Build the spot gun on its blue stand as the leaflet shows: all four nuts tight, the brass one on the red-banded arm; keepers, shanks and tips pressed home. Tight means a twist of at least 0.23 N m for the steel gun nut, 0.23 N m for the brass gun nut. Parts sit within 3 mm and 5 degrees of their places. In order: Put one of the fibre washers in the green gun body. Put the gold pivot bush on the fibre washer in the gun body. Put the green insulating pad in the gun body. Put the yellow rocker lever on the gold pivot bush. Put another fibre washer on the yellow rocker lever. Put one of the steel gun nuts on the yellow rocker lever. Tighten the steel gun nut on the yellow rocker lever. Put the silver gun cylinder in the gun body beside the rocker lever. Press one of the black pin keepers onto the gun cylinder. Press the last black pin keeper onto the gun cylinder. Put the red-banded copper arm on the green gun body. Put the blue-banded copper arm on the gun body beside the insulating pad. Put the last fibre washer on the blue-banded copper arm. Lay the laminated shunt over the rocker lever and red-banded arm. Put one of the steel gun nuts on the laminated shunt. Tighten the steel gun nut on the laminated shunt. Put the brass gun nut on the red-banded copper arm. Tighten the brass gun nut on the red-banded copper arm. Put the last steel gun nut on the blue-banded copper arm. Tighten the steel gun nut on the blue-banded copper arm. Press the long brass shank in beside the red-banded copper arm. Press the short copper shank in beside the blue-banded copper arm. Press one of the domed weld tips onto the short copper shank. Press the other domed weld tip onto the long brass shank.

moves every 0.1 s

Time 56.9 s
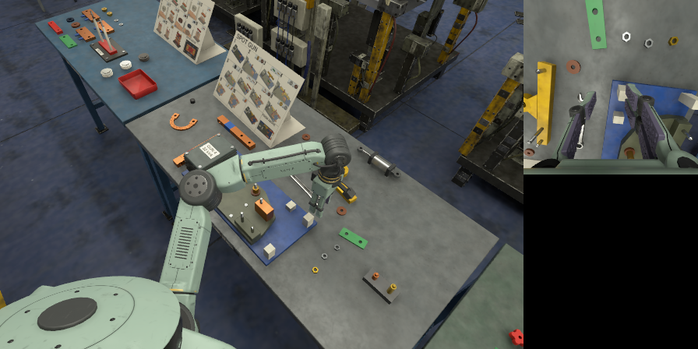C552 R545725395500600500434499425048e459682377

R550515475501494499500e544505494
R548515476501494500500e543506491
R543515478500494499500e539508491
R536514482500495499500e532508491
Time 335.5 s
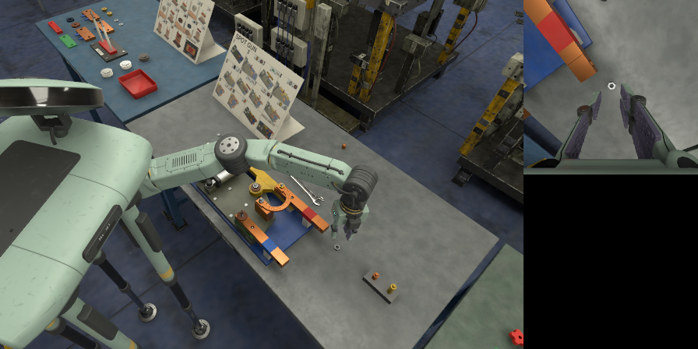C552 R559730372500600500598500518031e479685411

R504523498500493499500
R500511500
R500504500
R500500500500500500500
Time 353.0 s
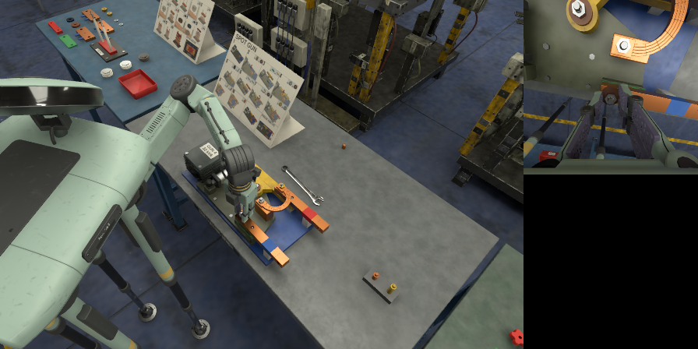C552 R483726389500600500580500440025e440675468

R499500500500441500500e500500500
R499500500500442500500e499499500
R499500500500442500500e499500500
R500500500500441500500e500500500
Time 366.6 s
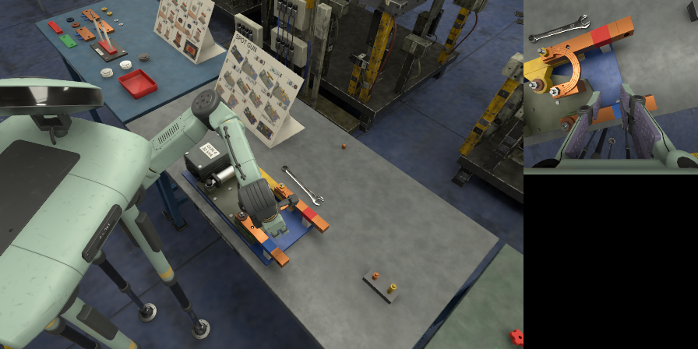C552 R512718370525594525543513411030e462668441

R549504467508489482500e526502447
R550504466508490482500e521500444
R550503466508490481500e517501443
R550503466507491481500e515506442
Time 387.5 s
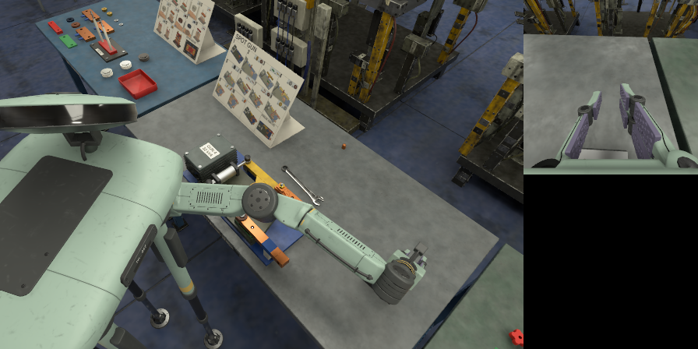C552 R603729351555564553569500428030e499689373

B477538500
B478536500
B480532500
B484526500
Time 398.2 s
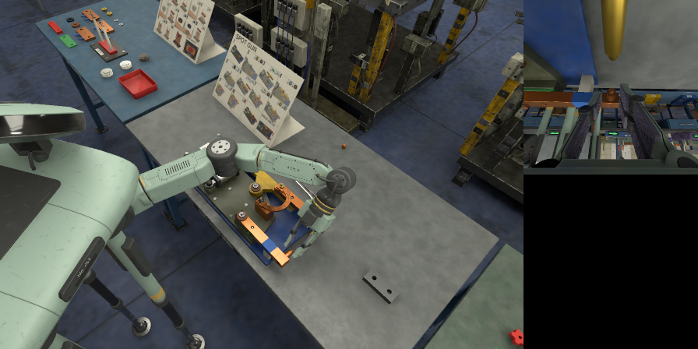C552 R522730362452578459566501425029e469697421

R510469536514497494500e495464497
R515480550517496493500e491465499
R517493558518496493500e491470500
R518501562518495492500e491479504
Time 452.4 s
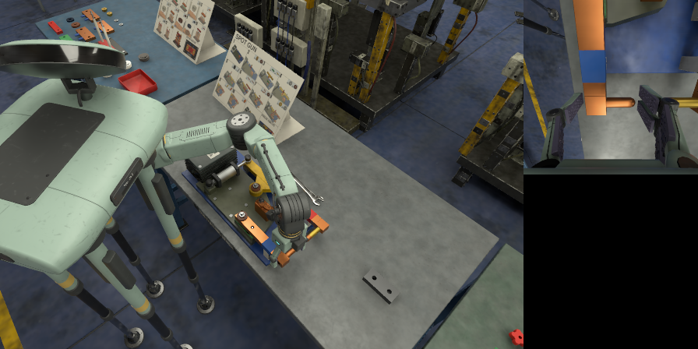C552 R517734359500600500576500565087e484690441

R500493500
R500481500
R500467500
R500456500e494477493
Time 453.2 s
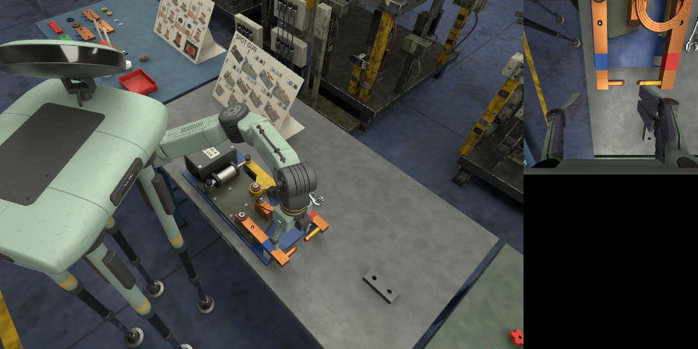C552 R517705359500600500576500565087e480677436

R500480499
R500491500
hold
hold
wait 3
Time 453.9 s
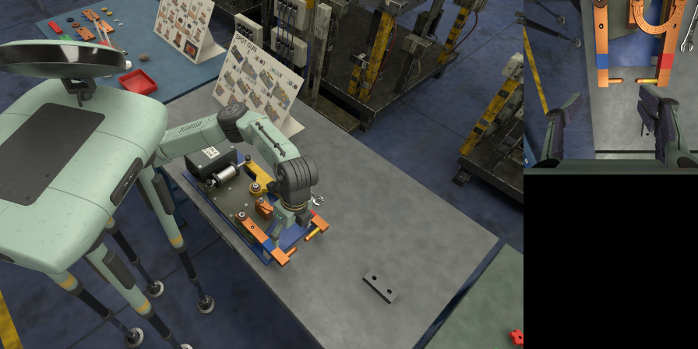C552 R517702359500600500576500565087e480674434

R500501500
hold
hold
hold
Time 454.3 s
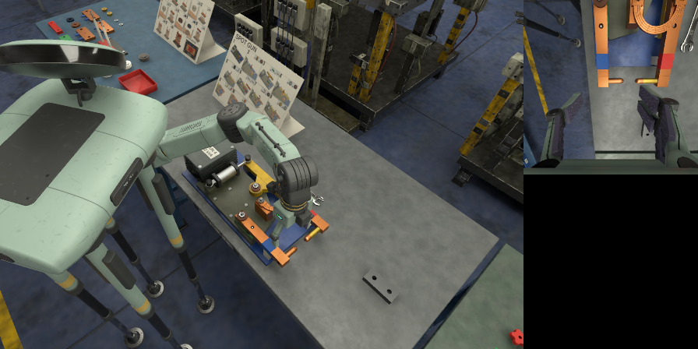C552 R516702359500600500576500565087e480674434

hold
hold
hold
hold
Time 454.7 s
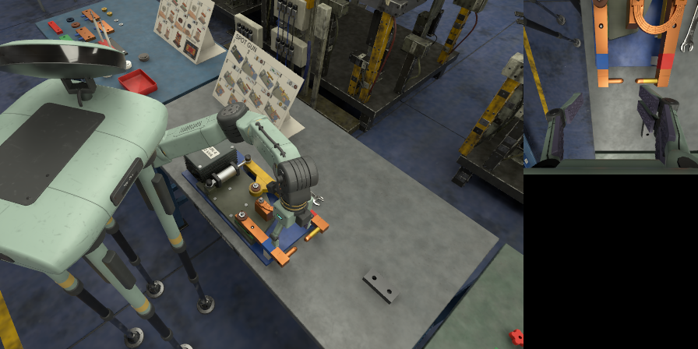C552 R516702359500600500576500565087e480674434

done
